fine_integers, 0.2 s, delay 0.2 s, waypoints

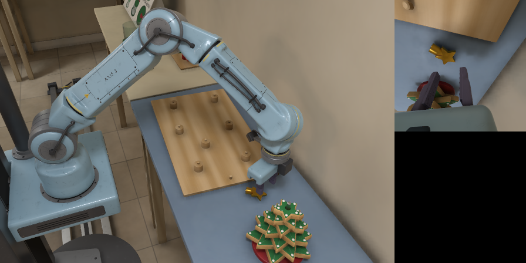R 562 -280 53, 4 0 -100, 93 37 4, 40. Camera 169 -785 719, 27 72 -64, 94 -35 0
56217,-28037,5282,17458,25690,308,4023

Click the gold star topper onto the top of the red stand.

57463,-28155,8130,20441,22709,1052,4022
